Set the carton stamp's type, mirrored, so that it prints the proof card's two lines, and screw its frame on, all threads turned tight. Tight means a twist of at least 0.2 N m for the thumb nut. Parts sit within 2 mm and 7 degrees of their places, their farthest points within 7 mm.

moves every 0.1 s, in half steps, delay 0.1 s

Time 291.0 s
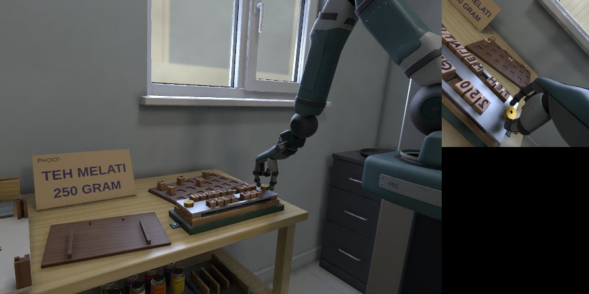C511 R540574470500600499440501580014t505526625i527567626m507544570e576437428

Rt497510499i503491499
Rt506511499i496489498
Rt509512499i493488497
Rt510507500i494491498
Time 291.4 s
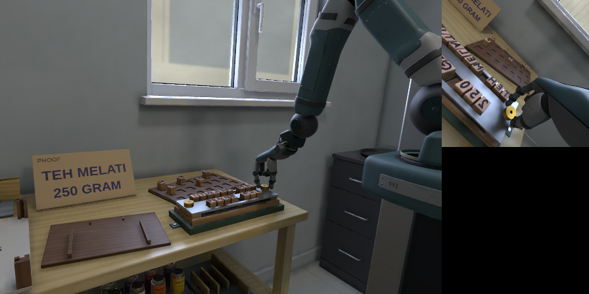C511 R540574470500600499440501580002t501535624i530559625m507544570e576437428

hold
Rt511506499i495492497
Rt512507498i494492496
Rt513507498i493492496
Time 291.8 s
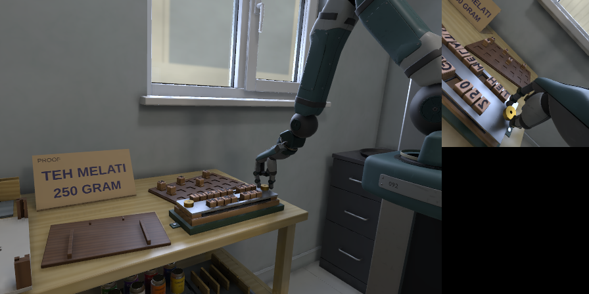C511 R540574470500600500440501580004t503533625i527561626m507544570e576437428

Rt513508497i492491496
Rt513510497i493490496
Rt511511496i495489496
Ri498488497
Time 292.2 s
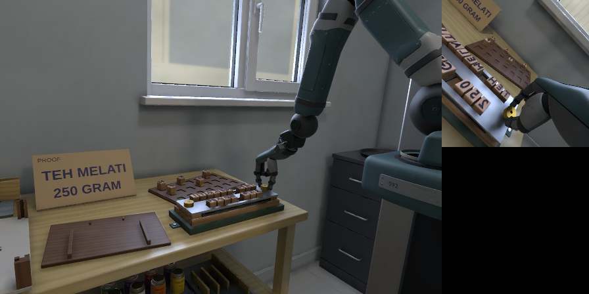C511 R540574470500600499440501580010t512529625i518564626m507544570e576437428

Rt504499500i498501500
Rt503496500i499504500
Rt502495500i499504500
Rt496497500i503503500
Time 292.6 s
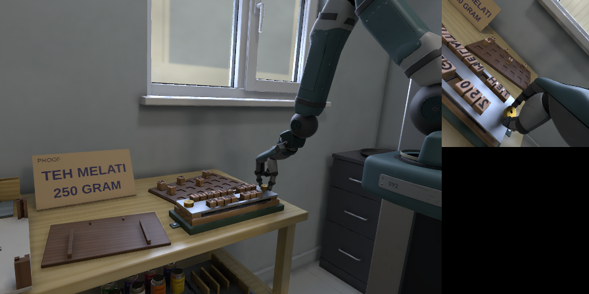C511 R540574470500600499440501580015t517526625i515567626m507544570e576437428

Rt488500500i510500500
Rt483505500i515495500
Rt485508500i514493500
Rt494509499i507492499
